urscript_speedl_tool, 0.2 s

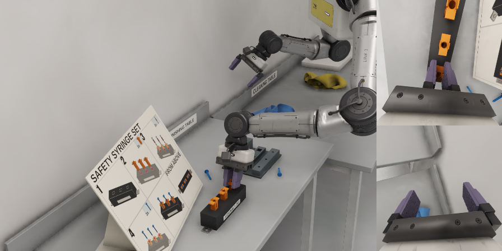R 181 686 1879, -66 74 -7, -64 -52 56, 94. L 88 769 1216, -16 95 -27, -85 1 53, 15. Base. Camera 837, -2 43 90, 100 5 0

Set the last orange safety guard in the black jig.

speedl(in_tool([0.000, 0.000, 0.000, 0.00, 0.00, 0.00]), a=5) # right
rq_move(0) # right
speedl(in_tool([0.001, 0.000, 0.000, 0.02, -0.04, -0.04]), a=5) # left
rq_move(173) # left
set_base([0.000, 0.000, 0.00])
